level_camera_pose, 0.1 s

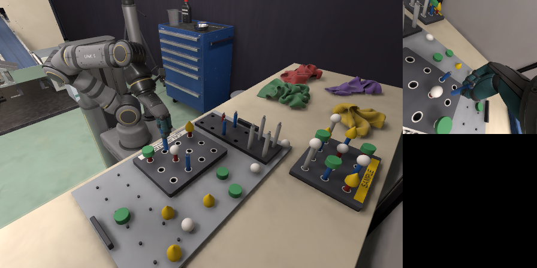R -110 347 458, 0 100 0, 58 0 -81, 7, tips 13 28 105, 20 47 106, 5 49 105. Base. Camera 514, -1 61 79, 100 1 0
R473587364500600500558500419007t500500500i500500500m500500500 B500500500

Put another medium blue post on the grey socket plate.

R467596361500600500557500418000t501507498i499496498m500497498
